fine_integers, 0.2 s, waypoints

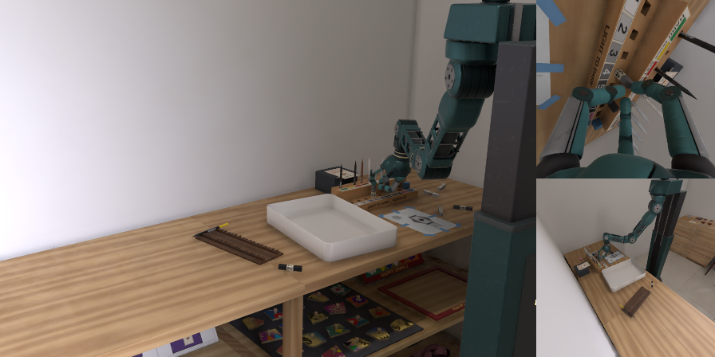R 604 -192 85, 69 2 -72, 72 -2 69, 14, tips 0 -10 148, 16 9 151, -16 9 151. Base. Camera -958 1201 747, 82 -49 -30, -51 -86 0
60414,-19241,8521,17990,17714,7414,1421,0,-958,14787,1551,896,15114,-1621,936,15141,0,0,0

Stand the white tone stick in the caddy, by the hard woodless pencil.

59924,-21211,10528,20312,15403,8365,2070,0,-1858,15187,1656,941,15191,-1634,986,15216,1,0,-2
